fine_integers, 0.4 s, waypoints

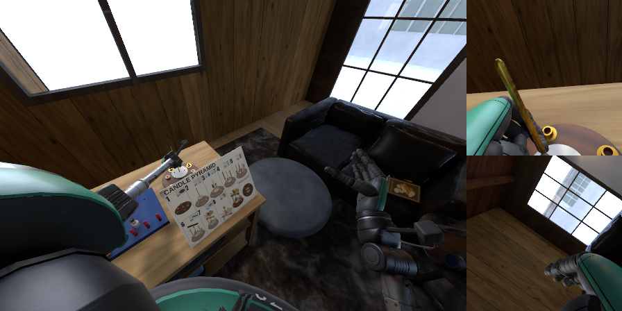R 468 -139 465, 64 75 16, 75 -65 10, 96, tips 15 -12 123, 21 106 124, 4 106 125, -13 107 122, -28 104 102. L 529 563 117, 39 2 -92, -8 -100 -5, 0, tips 17 -36 106, 19 -53 108, 7 -45 63, -10 -42 56, -22 -41 51. Base. Head 22 43. Camera 78 31 766, 68 27 -68, 37 -93 0
46760,-13899,46486,-15337,-8086,-18857,9600,1494,-1202,12307,2111,10565,12424,394,10633,12532,-1255,10668,12163,-2813,10437,10222,52908,56292,11737,-30432,1398,-6107,0,1742,-3648,10620,1899,-5310,10816,659,-4459,6293,-1036,-4187,5614,-2180,-4147,5133,0,0,0,3840,7489

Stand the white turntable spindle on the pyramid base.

46742,-13913,46492,-15333,-8085,-18859,9600,1492,-1200,12307,2112,10562,12425,393,10631,12533,-1256,10666,12164,-2813,10435,10223,52889,56211,11024,-30406,1396,-6072,0,1820,-4114,10406,1924,-4839,10602,657,-4410,6359,-1057,-4213,5579,-2126,-4105,5171,4,-5,-6,3840,7489
